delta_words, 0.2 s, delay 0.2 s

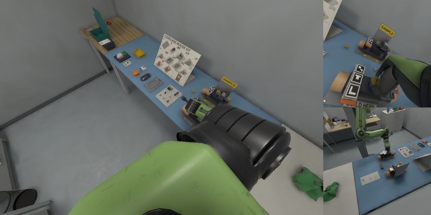R 251 675 335, 2 100 1, 88 -2 48, 15, tips 13 27 124, 15 69 125, 7 45 70, -10 42 62. Base. Camera 809, 0 88 48, 100 0 0

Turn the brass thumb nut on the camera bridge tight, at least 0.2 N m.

R near 1 tipaway 0 close 13t485510500i515491500m500500499r500500500 B500500500
